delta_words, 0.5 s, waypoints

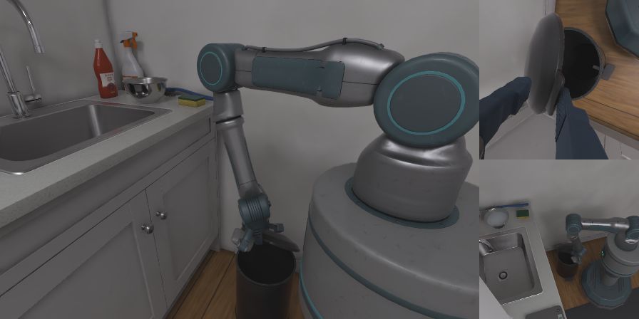R 72 644 681, 12 88 45, -45 45 -77, 44. Camera 1163, 0 43 90, 100 -1 0

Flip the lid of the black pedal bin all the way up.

R right 50 up 76 away 84 ccw 2 tipleft 4 close 30
